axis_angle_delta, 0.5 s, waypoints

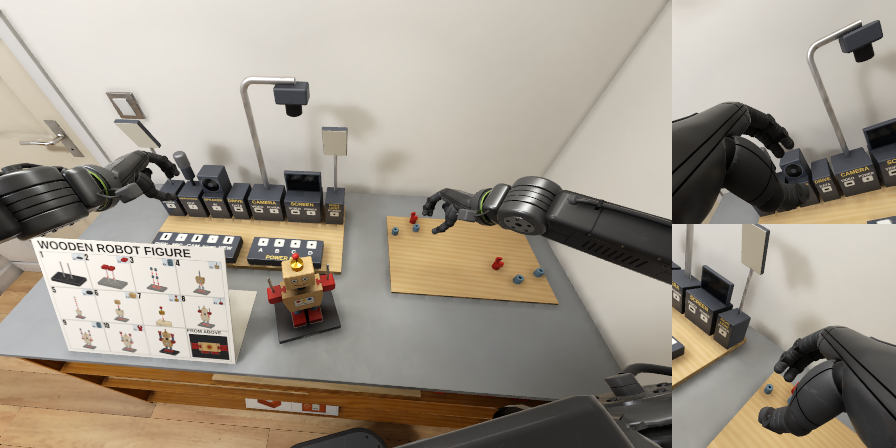R 477 -310 1105, 15 30 -94, 99 -8 13, 35, tips 13 15 104, 20 63 105, 5 63 105, -8 34 55, -18 33 50. L 582 201 1214, 38 -34 -86, -92 0 -40, 35, tips 13 -15 104, 20 -63 105, 5 -63 106, -8 -33 55, -18 -33 50. Base. Head -12 48. Camera 131 -17 1540, 65 -14 -74, -21 -98 0

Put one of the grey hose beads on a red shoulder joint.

right position: -3.3 1.0 -1.3; rotation: 0.64 0.61 0.46 11.3; gripper: 3.5; thumb: 0.0 -0.1 0.0; index: 0.0 0.0 0.0; ring: 0.0 0.0 0.0; little: 0.0 0.0 0.0
left position: 0.0 0.0 0.0; gripper: 3.6; thumb: 0.0 0.0 0.0; index: 0.0 0.0 0.0; middle: 0.0 0.0 0.0; ring: 0.0 0.0 0.0; little: 0.0 0.0 0.0
base: 0.0 0.0 0.0
